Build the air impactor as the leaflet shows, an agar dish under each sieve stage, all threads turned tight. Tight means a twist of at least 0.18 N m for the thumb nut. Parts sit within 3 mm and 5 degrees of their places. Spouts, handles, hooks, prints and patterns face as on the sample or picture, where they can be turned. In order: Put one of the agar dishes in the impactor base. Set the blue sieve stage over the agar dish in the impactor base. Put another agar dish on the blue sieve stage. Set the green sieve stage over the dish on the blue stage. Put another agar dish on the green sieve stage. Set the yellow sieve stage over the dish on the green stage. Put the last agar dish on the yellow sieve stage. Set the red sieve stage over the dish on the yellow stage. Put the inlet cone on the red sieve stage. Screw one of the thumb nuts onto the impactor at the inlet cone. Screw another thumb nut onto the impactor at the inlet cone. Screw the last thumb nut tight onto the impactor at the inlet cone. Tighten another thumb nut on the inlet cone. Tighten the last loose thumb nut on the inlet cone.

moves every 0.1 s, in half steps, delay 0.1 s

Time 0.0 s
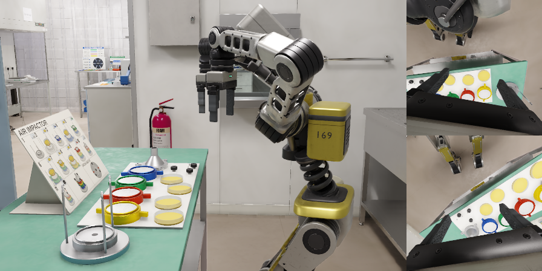C512 R507556611500600500457500410110e547512670 L515550536500600500457500410110e553509476

hold
R500496500 L500496500
R500482500e500482500 L500482500e500482500
R500466500e500464500 L500466500e500464500
R500454500e500454500 L500454500e500454500
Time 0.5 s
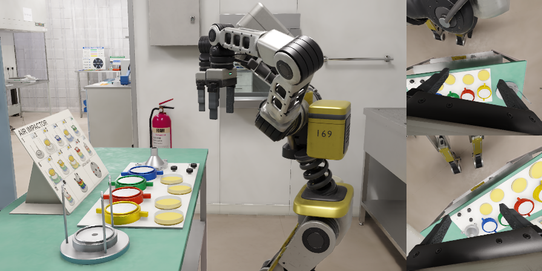C512 R507553611500600500457500410110e547511670 L515547536500600500457500410110e553508476

R500448500e501454498 L500448500e500454503
R500448500e501456498 L500450500e500456503
R500456500e500458500 L500456500e500458500
R500460500e500458500 L500458500e498458499
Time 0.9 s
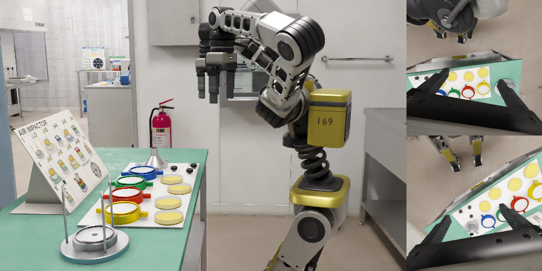C512 R507542611500600500457500410110e548501669 L515536536500600500457500410110e554498477

R500462500e500458500 L500460500e498458499
R500466500e499460502 L500466500e500460497
R500476500e497470503 L500478500e500468497
Re499486502
